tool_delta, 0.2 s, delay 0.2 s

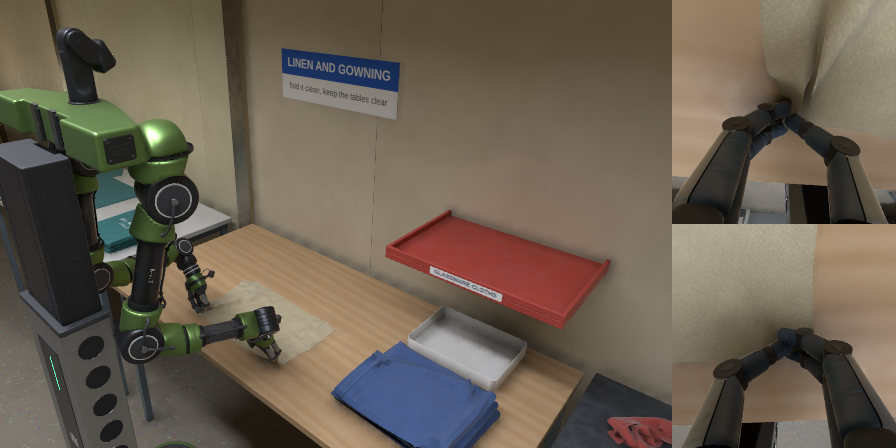R -196 1078 1283, 22 94 26, 75 0 -66, 0, tips 0 0 139, 12 1 143, -12 6 145. L -491 1090 1558, 3 100 3, 76 0 -65, 0, tips 0 9 144, 12 -1 147, -12 -2 145. Base. Camera 1107, 1 43 90, 100 -1 0

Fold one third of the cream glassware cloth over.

R500500500500500500515t500477505i500518503m500517501 L499500502500500500501t500474485i500523486m500519489 B500500500
